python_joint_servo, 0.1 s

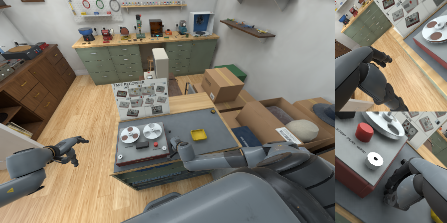R joints 10 56 -71 112 -15 -56 93, 403 -170 26, 1 0 -100, 100 -5 1, 10, tips 17 31 124, 25 60 125, 6 57 124, -14 43 56. L joints 48 98 -91 125 18 -24 78, 480 319 189, 0 0 -100, -98 20 0, 96, tips 17 13 122, 29 -106 123, 6 -107 125, -18 -107 121. Torso joints 831. Base. Head -19 49. Camera 124 -26 753, 62 -22 -75, -33 -94 0
right.servo_j([0.170, 0.977, -1.243, 1.953, -0.264, -0.981, 1.625])
right.gripper.move(0.010)
right.move_thumb(0.017, 0.031, 0.124)
right.move_index(0.025, 0.060, 0.125)
right.move_middle(0.006, 0.057, 0.124)
right.move_ring(-0.014, 0.043, 0.056)
left.servo_j([0.829, 1.717, -1.588, 2.183, 0.309, -0.420, 1.363])
left.gripper.move(0.096)
left.move_thumb(0.017, 0.013, 0.122)
left.move_index(0.029, -0.106, 0.123)
left.move_middle(0.006, -0.107, 0.125)
left.move_ring(-0.018, -0.107, 0.121)
torso.move(0.831)
base.move(0.000, 0.000, 0.000)
head.move(-0.340, 0.849)

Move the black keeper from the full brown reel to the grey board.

right.servo_j([0.173, 0.975, -1.244, 1.950, -0.257, -0.981, 1.622])
right.gripper.move(0.014)
right.move_thumb(0.017, 0.030, 0.124)
right.move_index(0.025, 0.062, 0.125)
right.move_middle(0.006, 0.059, 0.124)
left.servo_j([0.831, 1.717, -1.588, 2.182, 0.311, -0.420, 1.361])
